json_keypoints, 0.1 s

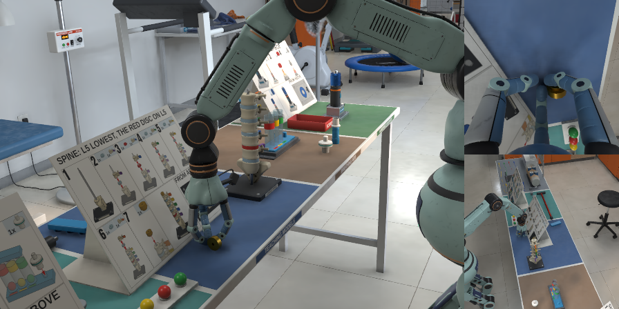R 468 262 15, -5 5 -100, -70 71 7, 10, tips 0 -14 144, 11 6 143, -11 6 143. Base. Camera -124 1202 590, 46 -83 -32, -88 -47 -5
{"arm": {"points": [474.1, 256.5, 135.1, 478.2, 251.5, 14.3, 457.1, 272.9, 16.5], "thumb": [0.0, -13.9, 143.9], "index": [11.2, 6.4, 143.3], "middle": [-11.0, 6.1, 143.2]}, "base": [0.0, 0.0, 0.000]}

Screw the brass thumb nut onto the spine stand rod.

{"arm": {"points": [474.2, 256.4, 135.1, 477.1, 252.7, 14.4, 458.4, 271.6, 16.3], "thumb": [0.0, -12.5, 143.9], "index": [9.5, 5.6, 143.3], "middle": [-9.4, 5.3, 143.1]}}
